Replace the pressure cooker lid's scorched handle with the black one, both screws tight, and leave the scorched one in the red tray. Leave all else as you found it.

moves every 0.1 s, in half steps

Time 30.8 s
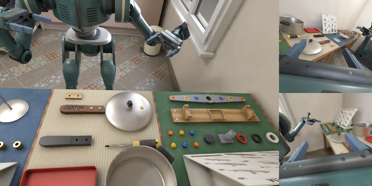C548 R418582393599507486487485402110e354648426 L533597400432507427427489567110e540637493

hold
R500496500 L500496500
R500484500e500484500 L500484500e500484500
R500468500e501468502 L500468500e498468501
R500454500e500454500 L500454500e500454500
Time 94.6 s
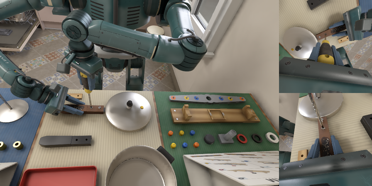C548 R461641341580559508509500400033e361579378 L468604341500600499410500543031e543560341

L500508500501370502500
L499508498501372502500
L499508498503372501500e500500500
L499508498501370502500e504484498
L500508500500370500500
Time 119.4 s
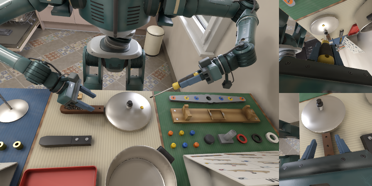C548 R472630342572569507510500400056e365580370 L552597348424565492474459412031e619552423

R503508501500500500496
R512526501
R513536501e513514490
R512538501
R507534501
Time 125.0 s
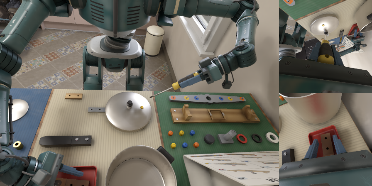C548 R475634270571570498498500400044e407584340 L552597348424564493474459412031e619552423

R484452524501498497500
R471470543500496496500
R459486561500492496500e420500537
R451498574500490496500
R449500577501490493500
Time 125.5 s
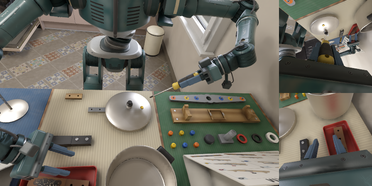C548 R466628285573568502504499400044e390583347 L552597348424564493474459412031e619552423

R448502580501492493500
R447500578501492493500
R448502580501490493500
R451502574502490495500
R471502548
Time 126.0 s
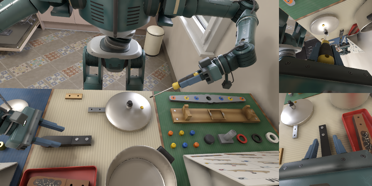C548 R453628304577564508511500401044e372582362 L552597348424564492474459412031e619552423

R490500517
hold
R499500498
hold
hold
R504520500499500498508
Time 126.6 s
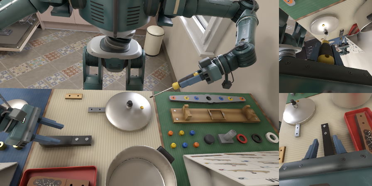C548 R453628305577563509511500401044e371582364 L552597348424564492474459412031e619552423

R508538503
R508546503
R507540501
R507538501
R504534500
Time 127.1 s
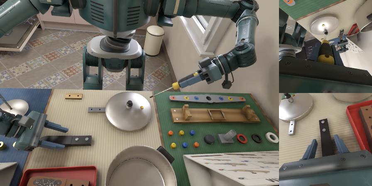C548 R455638306577563509511500401052e373587364 L552597348424564492474459412031e619552423

R503522501
hold
hold
hold
R500498500500500500460
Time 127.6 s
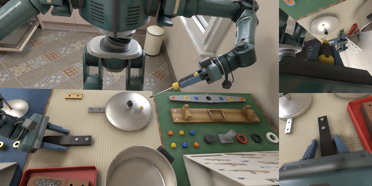C548 R455641306577563509511500401050e374588364 L552597348424564492474459412031e619552423

R500498500500500500460
R500500500500500500460
R500500500500500500463
hold
hold
R501488502
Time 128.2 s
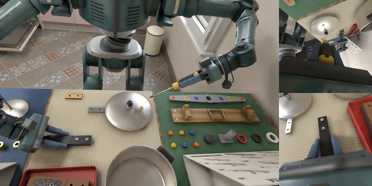C548 R455640306577563509511500401033e374588363 L552597348424564493474459412031e619552423

R501468506
R504458520
R509470546500502500500
R514488568
R516498581
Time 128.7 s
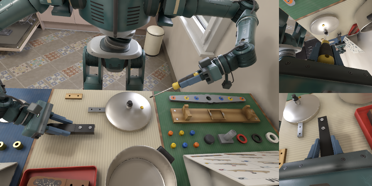C548 R457634316577563508510500401033e368584368 L552597348424564493474459412031e619552423

R518500586500500500500
R518500586
R514500568e480482524
R506500534
hold
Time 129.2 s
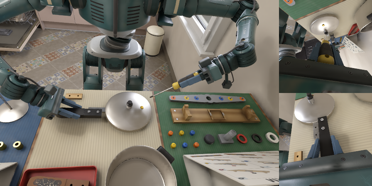C548 R460634332577563507510500400033e363580376 L552597348424564492474459412031e619552423

hold
hold
R503502516 L455490496501500487500
R503504531 L409480492504500474500
R500508539 L387474491503500468500
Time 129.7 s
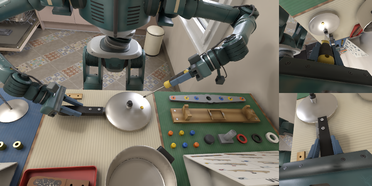C548 R461634336577563508510500401033e362580377 L541595348432573494470464412031e619557417

R497510534 L390476489503500468500
R499510527 L392476488502500469500
R498510516 L390478489504500470500e434526330
R497510508 L389486490503498468500
R497510503 L389496490503498468500
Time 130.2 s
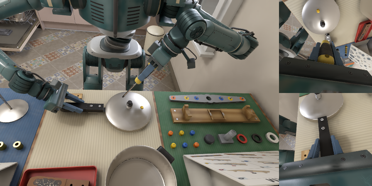C548 R460637341577563508510500401033e360579380 L512590345456590496461477411031e605567377

R499508503 L389506490503500466500
L390512489504500465500
R501502497 L396514491503500468500
R500502496 L405516493502500471500
R500502496 L426522495501500473500
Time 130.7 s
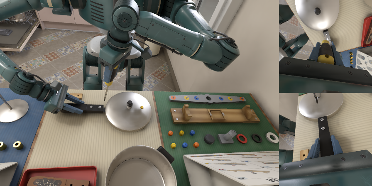C548 R460638341577563508510500401033e361580379 L488593343482598499457491410031e570560347

L442526497503500477500
R500502500 L455530496502500480500
R501504502 L465530496501500482500
R499506503 L480520498
R501506502
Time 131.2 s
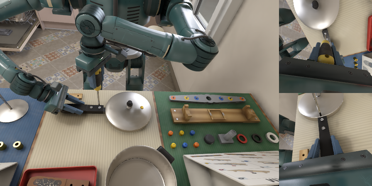C548 R460639341577563508510500401033e361580379 L477600342499600500456500410031e551558342

R500506500
R500508500
hold
R500504500
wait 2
L500510500501488497500
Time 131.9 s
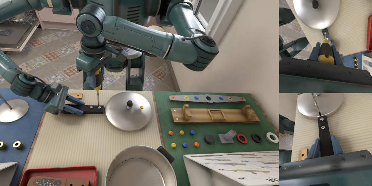C548 R460640341578563508510500401033e361581379 L477600342499600500456499410031e551558342

L500522500501476497500
L500524500501480497500
L502520499500500500500
L502512499500548500500
L500508500501594502500
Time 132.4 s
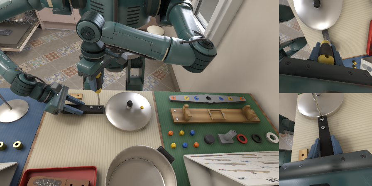C548 R460640341578563508510500401033e361581379 L477604342500600500455500411031e551560342

L500508500500618500500
L500508500500624500500
L500508500500626500500
L500508500500626500500
L500508500501626502500
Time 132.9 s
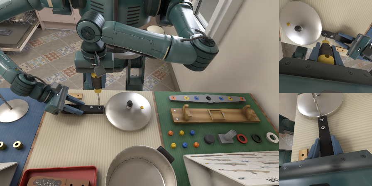C548 R460640341578563508510500401033e361581379 L477604342500600500400500497031e551558342

L500508500503626501500
L500508500502626499500
L500508500500626500500
L500508500501626502500
L500508500501626502500
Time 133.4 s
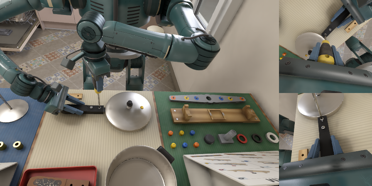C548 R460640341578563508510500401033e361581379 L477604342499600500453500588031e552557342

L500508500500626500500
L500508500500626500500
L500508500502626499500
L500508500502626499500
L500508500500626500500
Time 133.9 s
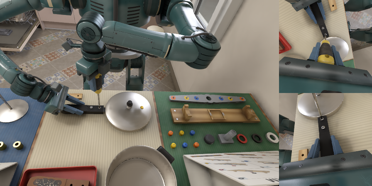C548 R460640341578563508510500401033e361581379 L477604342500600500558500582031e552556342

L500508500501626502500
L502508499503626501500
L500508500502626499500
L500508500500626500500
L500508500500626500500
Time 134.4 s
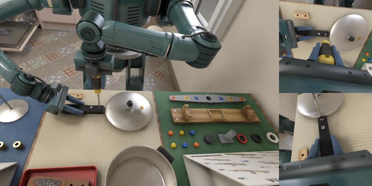C548 R460640341578563508510500401033e361581379 L477604342500600500599500485031e552555342

L500508500500626500500
L500508500500626500500
L500508500500626500500
L500506500502608499500
L499496498502526499500
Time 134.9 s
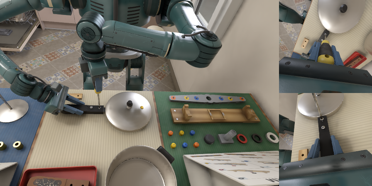C548 R460640341578563508510500401033e361581379 L477604342500600500534500406031e552555342

L500488500500436500500
L500486500500388500500
L500492500500378500500
L499498498500374500500
L500500500500374500500
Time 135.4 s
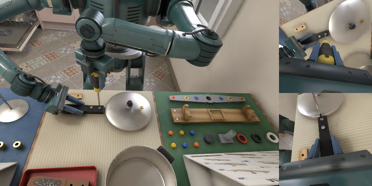C548 R460640341577563508510500401033e361581379 L477602342500600501593500463031e552554342

L500500500500374500500
L500500500500374500500
L500500500500374500500
L500500500500376500500
L500500500500374500500e500504500
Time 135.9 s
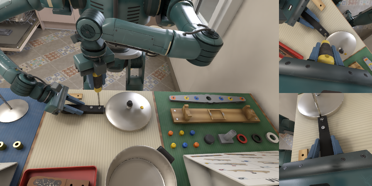C548 R460640341577563508510500401033e361581379 L477603342499600501573500568031e552553342

L500500500500374500500
L500500500500374500500
L502498499500374500500
L502500499500374500500
L499500498500374500500
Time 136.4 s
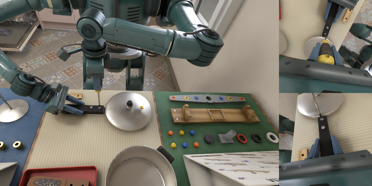C548 R460640341577563508510500401033e361581379 L477602342499600500471499596031e552554342

L499500498500374500500
L500500500500374500500
L500500500502374499500
L500502500502376499500e498506501
L500510500499376498500
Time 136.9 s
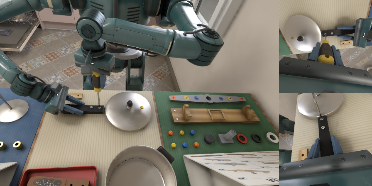C548 R460640341577563508510500401033e361581379 L477603342499600501401499515031e552554342

L500518500499390498500
L498516501500472500500
L500508500500564500500
L500508500500616500500
L500508500501628502500
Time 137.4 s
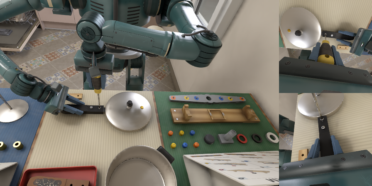C548 R460640341577563508510500401033e361581379 L477604342500600500401500513031e552555342

L500508500501628502500
L500508500500628500500
L500508500500628500500
L500508500502630499500
L500508500503630501500
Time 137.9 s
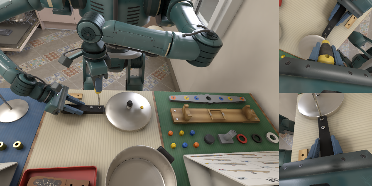C548 R460640341577563508510500401033e361581379 L477604342500600500458500591031e552554342

L500508500502628499500
L500508500501628502500
L502508499501628502500
L502508499501628502500
L500506500500628500500
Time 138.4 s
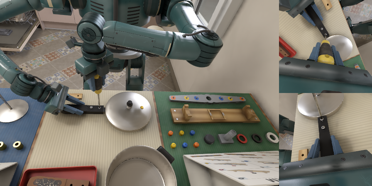C548 R460640341577563508510500401033e361581379 L477604342499600501572500569031e552554342

L500506500500628500500
L500508500500630500500
L500508500500630500500
L500508500500630500500
L500508500500628500500
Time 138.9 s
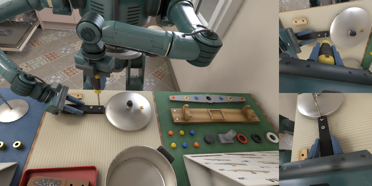C548 R460640341577563508510500401033e361581379 L477604342500600501593500465031e552554342

L500508500500628500500
L500508500500628500500
L500506500500620500500
L500506500500580500500
hold
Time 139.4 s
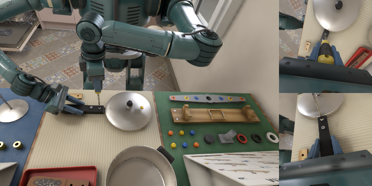C548 R460640341577563508510500401033e361581379 L477605342500600500522500402031e552554342

hold
hold
L500496500500452500500
L500488500500402500500
L500486500500378500500
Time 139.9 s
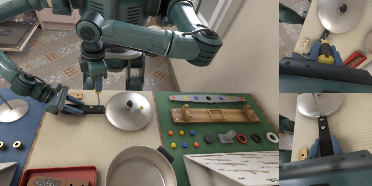C548 R460640341577563508510500401033e361581379 L477604342500600500550500413031e552553342

L502492499500376500500
L501498497500374500500
L499500498500374500500
L500500500500374500500
L500500500500374500500
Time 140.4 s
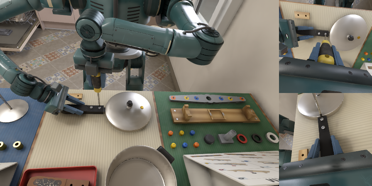C548 R460640341577563508510500401033e361581379 L477603342500600501600500507031e552552342

L500500500500374500500
L500500500500374500500
L500500500500374500500
L500500500500374500500
L500500500500376500500
